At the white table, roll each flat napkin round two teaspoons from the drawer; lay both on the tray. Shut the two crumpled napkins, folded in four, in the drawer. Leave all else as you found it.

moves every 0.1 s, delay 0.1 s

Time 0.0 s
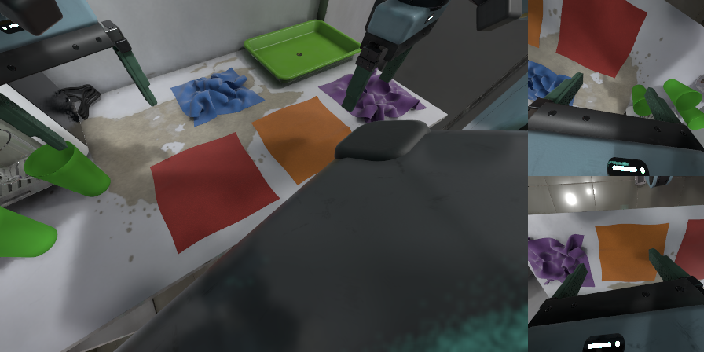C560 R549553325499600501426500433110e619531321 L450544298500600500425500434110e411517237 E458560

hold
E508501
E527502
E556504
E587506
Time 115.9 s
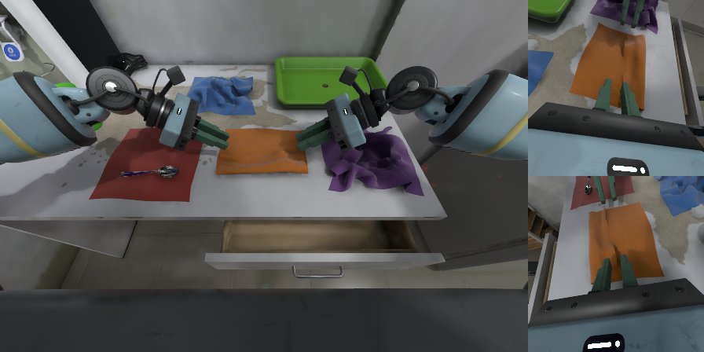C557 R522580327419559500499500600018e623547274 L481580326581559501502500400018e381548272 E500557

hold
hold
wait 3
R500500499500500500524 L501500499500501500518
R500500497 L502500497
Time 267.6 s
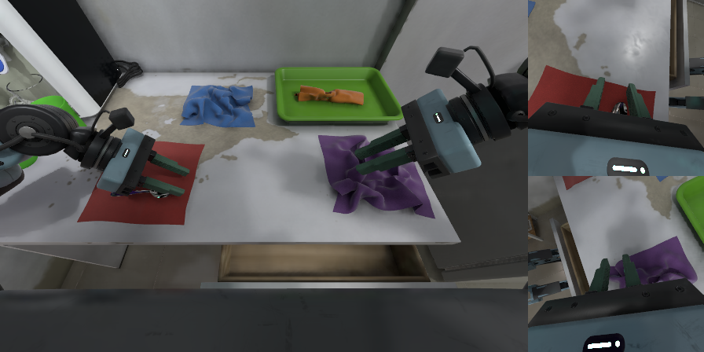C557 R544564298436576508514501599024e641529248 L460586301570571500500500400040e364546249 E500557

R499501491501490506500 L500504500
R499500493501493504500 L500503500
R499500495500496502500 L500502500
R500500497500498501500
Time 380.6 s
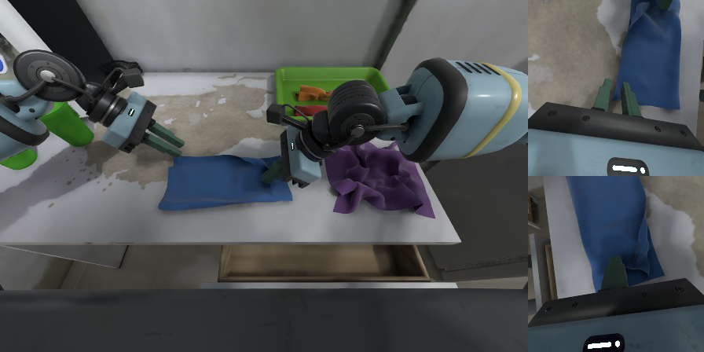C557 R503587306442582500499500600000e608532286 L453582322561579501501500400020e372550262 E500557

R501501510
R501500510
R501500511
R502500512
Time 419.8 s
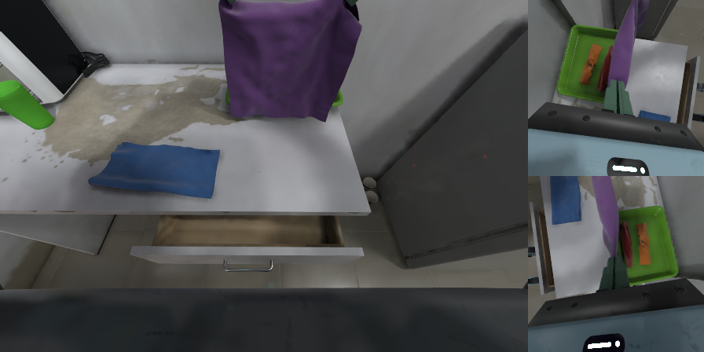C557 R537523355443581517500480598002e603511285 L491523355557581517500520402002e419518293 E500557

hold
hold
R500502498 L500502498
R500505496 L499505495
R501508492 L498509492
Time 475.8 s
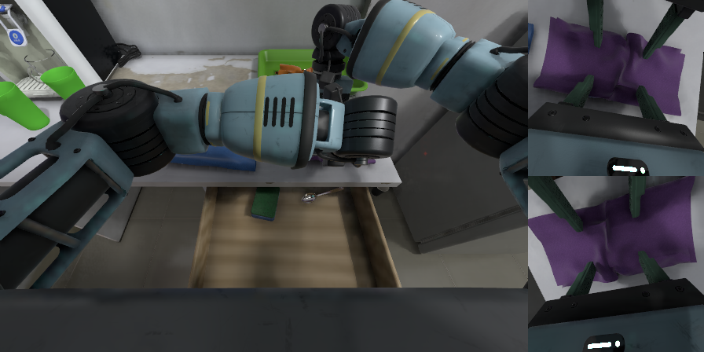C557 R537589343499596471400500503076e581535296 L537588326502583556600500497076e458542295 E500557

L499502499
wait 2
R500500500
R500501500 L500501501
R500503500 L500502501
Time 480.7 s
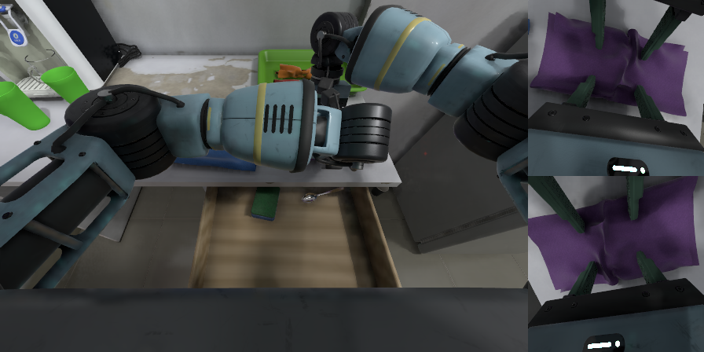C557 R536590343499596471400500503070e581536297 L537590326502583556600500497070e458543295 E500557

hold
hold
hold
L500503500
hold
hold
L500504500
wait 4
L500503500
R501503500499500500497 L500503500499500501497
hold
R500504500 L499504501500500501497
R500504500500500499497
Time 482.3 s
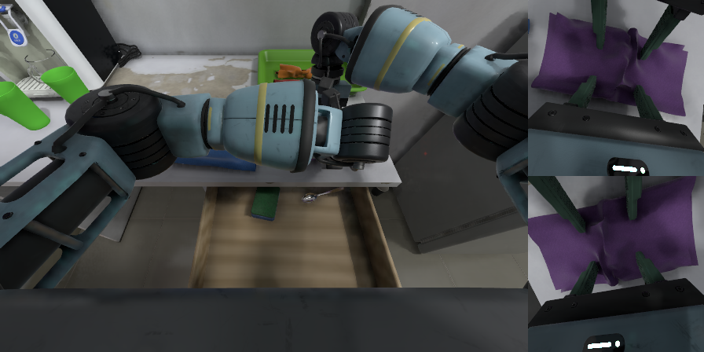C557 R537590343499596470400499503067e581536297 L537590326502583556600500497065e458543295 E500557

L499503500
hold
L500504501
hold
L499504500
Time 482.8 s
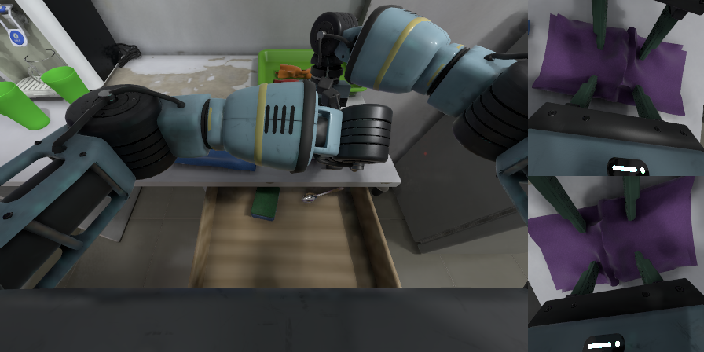C557 R536590343499596471400500503065e581536297 L537590327502583556600500497064e458543295 E500557

hold
hold
hold
hold
hold
hold
hold
hold
hold
L499503500
hold
L500504501
hold
hold
L499503500
hold
L500504501
hold
hold
L499504500
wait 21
R501503500500500500497 L500503500499500501497
hold
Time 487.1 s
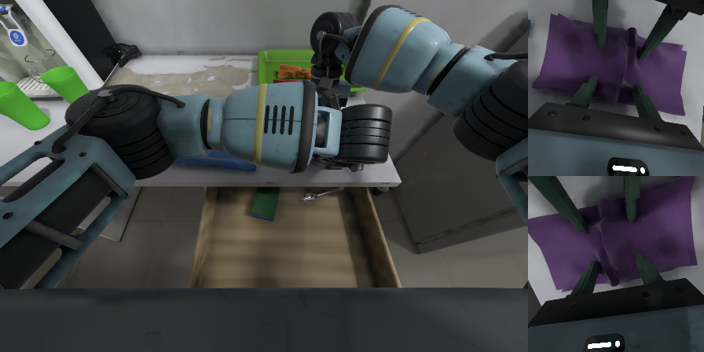C557 R537590343499596471400500503063e582536297 L537590326502583556600500497064e458543295 E500557

R500504500500500499497 L499504500499500500497
R500504500500500499497 L499504500499500500497
R500504500499500500497 L499504500499500501497
hold
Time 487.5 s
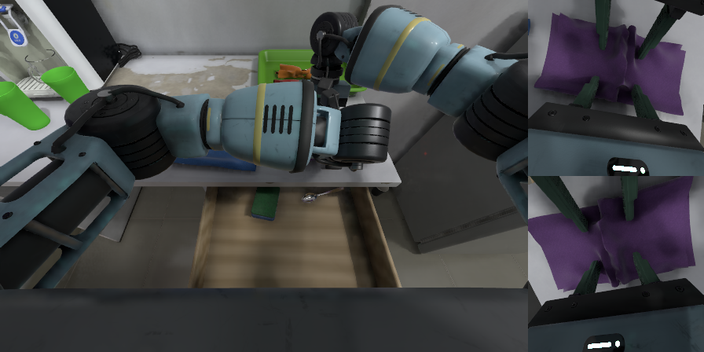C557 R536590344499596471400500503058e581536297 L537590326502583556600500497058e458543295 E500557

R501504499500500499497 L500503501500500501497
R501504499500500499497 L500504501500500500497
R501504500500500500497 L500504500499500500497
L499503500
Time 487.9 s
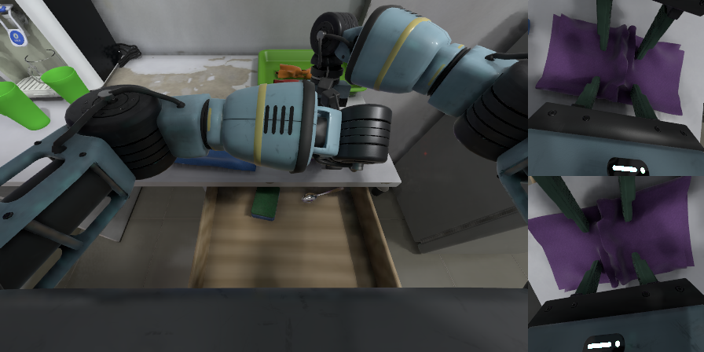C557 R536590343499596471400500503052e582536297 L537590326502583556600500497052e458543295 E500557

R501504500499500499497 L500503500499500501497
L500504500
R500504500500500500497 L500504500500500500497
hold
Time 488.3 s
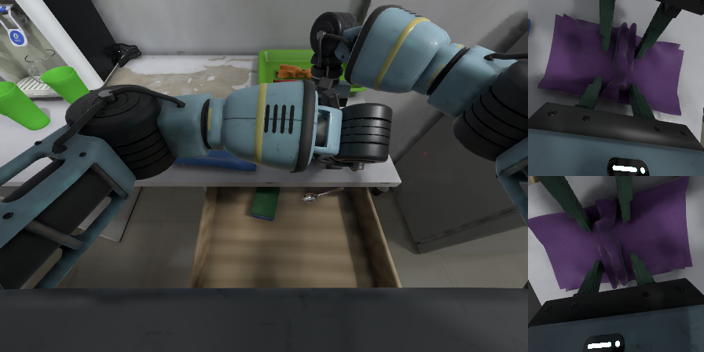C557 R536590343499596471400500503046e582536297 L537590326502583556600500497046e458543295 E500557

R501503500 L499504501499500501500
R501504500
R501504500499500499497 L500503500499500501497
L500504500499500500497
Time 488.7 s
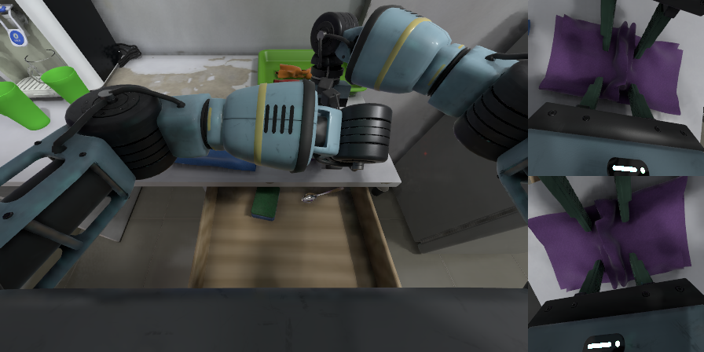C557 R537590343499596471400500503043e581536297 L537590326502583556600500497043e458543295 E500557

R500504500500500500497 L499504500499500500497
hold
hold
hold
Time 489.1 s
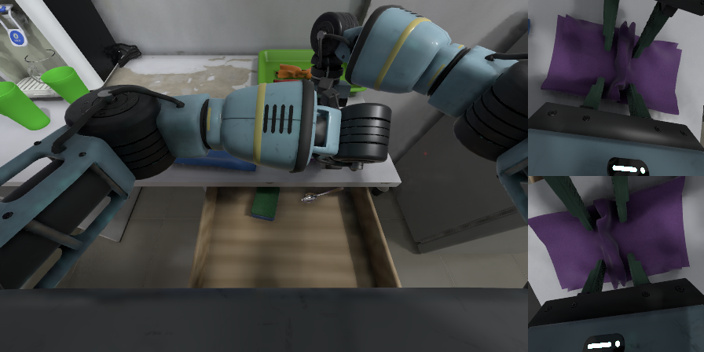C557 R536590343499596471400500503040e581536297 L536590326502583556600500497040e458543295 E500557

R501504500499500499497 L500503500500500501497
hold
R501504500500500500497 L500504501499500500497
hold
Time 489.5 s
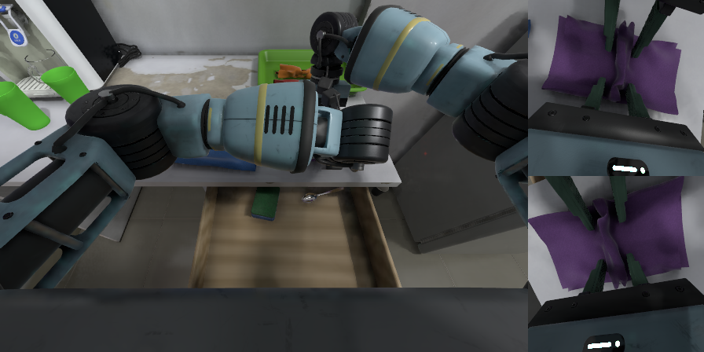C557 R536590343499596471400500503035e581536297 L537590326502583556600500497035e458543295 E500557

hold
hold
R501504500499500499497 L499503500500500501497
hold
R500504499500500500497 L500504501499500500497
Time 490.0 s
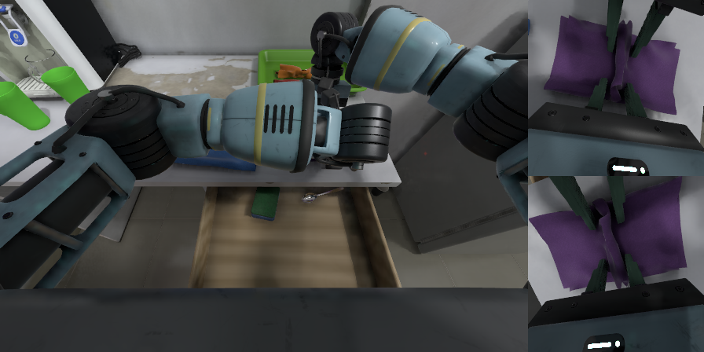C557 R537590343499596470400500503032e581536297 L536590326502583556600500497032e458543295 E500557

hold
hold
L500503500
R501504500499500499497 L500503500500500501497
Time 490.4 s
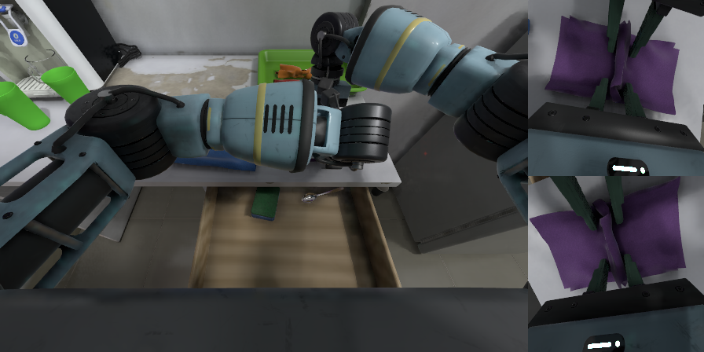C557 R536590343499596471400500503029e582536297 L537590326502583556600500497029e458543295 E500557

hold
R500504500500500500497 L499504500499499500497
hold
R501504500500500500497 L500504501499500501497
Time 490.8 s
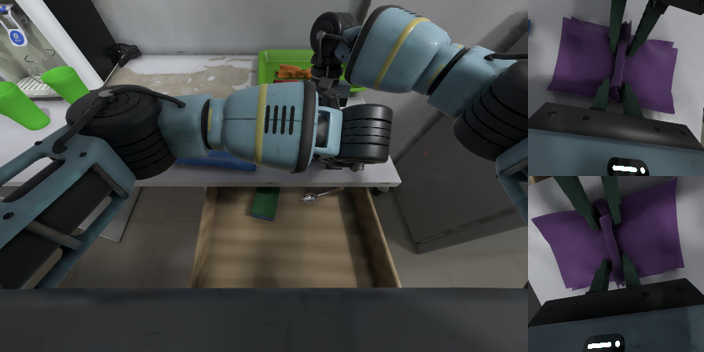C557 R536590343499596471400500503023e582536297 L537590326502583556600500497023e458543295 E500557

hold
R501504500499500499497 L499503500500500500497
hold
R500504500500500500497 L499504501499500500497
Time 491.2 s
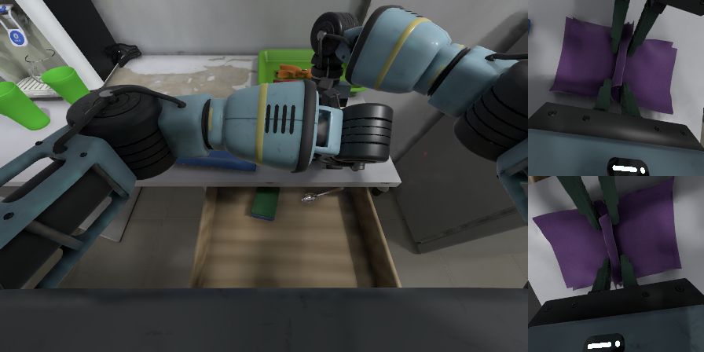C557 R536590343499596471400500503018e581536297 L536590326502583556600500497018e458543295 E500557

L500504501
R501504500500500500497 L500504500499500501497
hold
R501504500499500500497 L500504500500500500497
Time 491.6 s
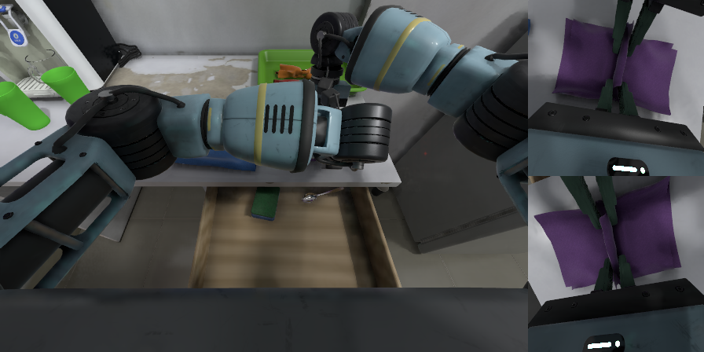C557 R536590343499596471400500503013e582536297 L537590326501583556600500497012e458543295 E500557

hold
R501504500500500499497 L500504500499500500497
hold
R500504500500500500497 L499503500499500501497
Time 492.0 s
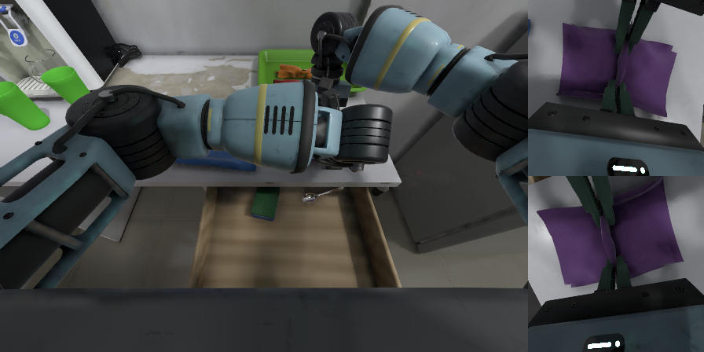C557 R537590343499596471400500503005e581536297 L537590326502583556600500497005e458543295 E500557

hold
L500504501
hold
R500503500
R500504500499500500506 L500503500499500500506
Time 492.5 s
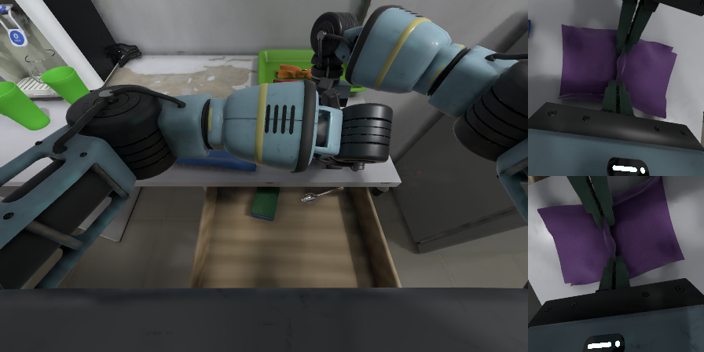C557 R537590343499596471400500503003e582536297 L537590327501583556600500497003e458543295 E500557

hold
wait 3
R500501499 L500501500
R500498499500499500500 L500498500
R500492500 L500492500
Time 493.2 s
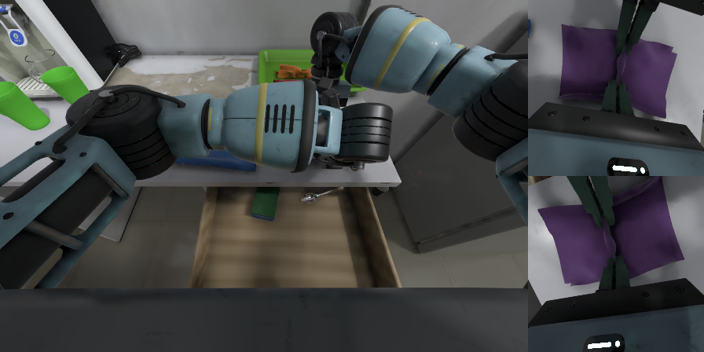C557 R537590343499596471400500503003e582536296 L536590326501583556600500497003e458542295 E500557

R500486500 L500485499500499500500
R500481499 L499480499
R500478499500499500500 L500478499
R500476499 L500477499
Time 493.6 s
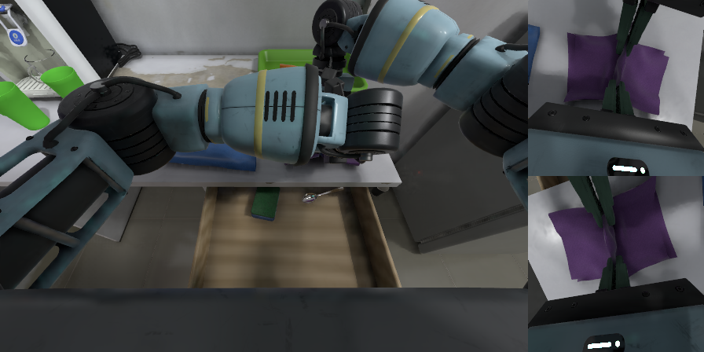C557 R537583343499596471400500502003e582532296 L536583326501583556600500498003e458538295 E500557

R500474499 L500475498
R501474497 L500474497
R501475496500501499500e501481498 L500474497500501500500
R501476494500503499500e504477496 L499475495500502500500
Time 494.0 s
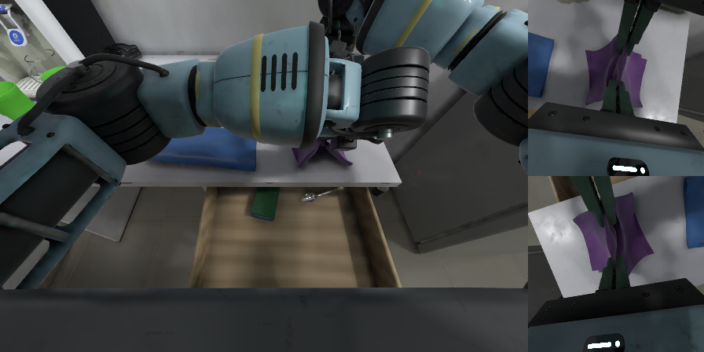C557 R537572342499596471400500502003e582525296 L536572325501583556600500497003e459532295 E500557

R501475493500504500500e506477495 L498475493500504500500
R501477492500505500500e507480495 L499477492500505500500
R501479492500505500500e507485495 L499479493500505500500e499493500
R502486492499506500500e510492496 L498486493500506499500e492495502
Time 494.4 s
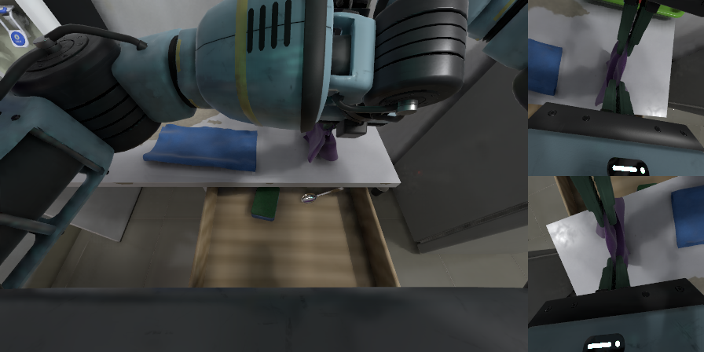C557 R537562339498596471400501508003e585517294 L536562322505583556600500491003e457528296 E500557

R503492492499508500500 L498492494500507499500
R502497491499509499500 L498496495500508500500
R502498491500509499500 L498499494499509500500
R502500491500509500500 L498501493499509499500
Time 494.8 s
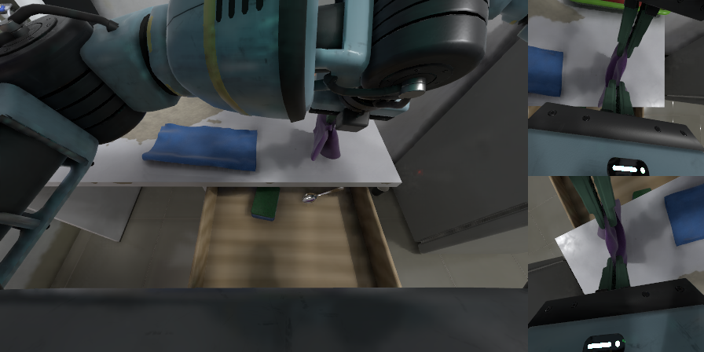C557 R538558335495596471402502520003e590515292 L535557319511583555598500480003e452526296 E500557

R502500492499509500500 L497500494499509499500
R502500492499509500500 L498500494499509499500
R502500491500509499500 L498500495500509499500
R502500491500508499500 L498500494500509499500
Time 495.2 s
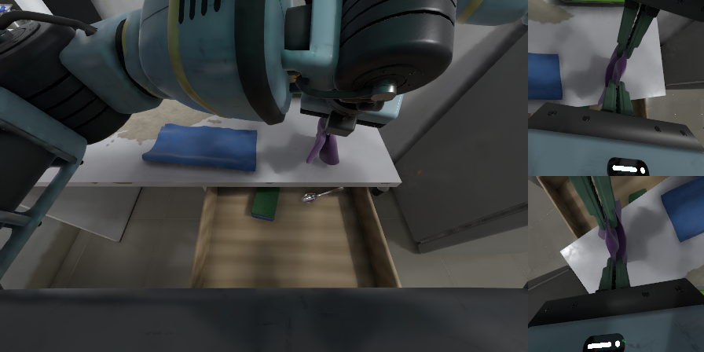C557 R539558331492595471406502534003e596515290 L534557316520583551594498466003e447528297 E500557

R502500491499509500500 L497500494500509500500
R502500491499509500500 L497500494499509500500
R502500492500509499500 L498500494499509499500
R502500492500509499500 L498500493500509499500
